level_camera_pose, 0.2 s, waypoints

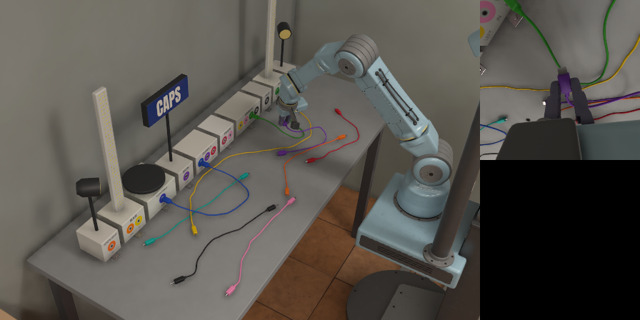R 163 1208 1670, -12 97 21, 88 1 48, 15. Base. Camera 1286, 1 64 77, 100 -1 0
R541802667488597521588501548015 B500500500

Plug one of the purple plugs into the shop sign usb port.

R533802657486597520584500554000
